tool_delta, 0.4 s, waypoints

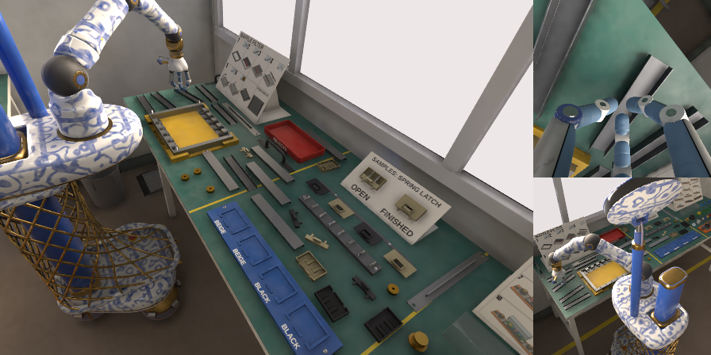R -376 640 1371, 1 100 1, 69 -1 72, 13, tips 0 -15 146, 12 7 146, -12 7 146. Base. Camera 677, 4 66 75, 100 -6 0

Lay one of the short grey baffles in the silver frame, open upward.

R500503521500500500501t500501499i500500500m500500500 B500500501
